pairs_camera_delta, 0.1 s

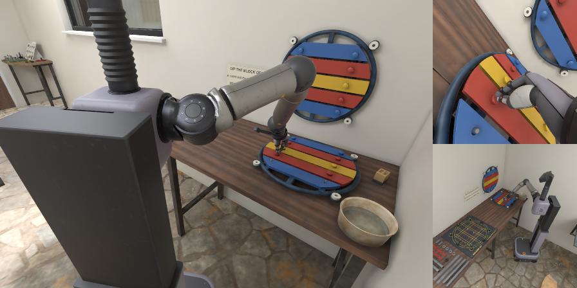R 285 30 979, 0 86 51, 63 -40 67, 0, tips 12 38 104, 19 42 105, 4 40 105, -8 34 51. Base. Camera 594, 0 -86 -51

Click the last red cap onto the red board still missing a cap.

position x=+1 y=-9 z=-6 rotation rx=+0.0 ry=+0.0 rz=+0.1 thumb thumb_x=+2 thumb_y=+13 thumb_z=-5 index index_x=-1 index_y=-5 index_z=-2 middle middle_x=+1 middle_y=-5 middle_z=-3 ring ring_x=+0 ring_y=+0 ring_z=-1 | base forward=+0 left=+0 turn_left=+0.0
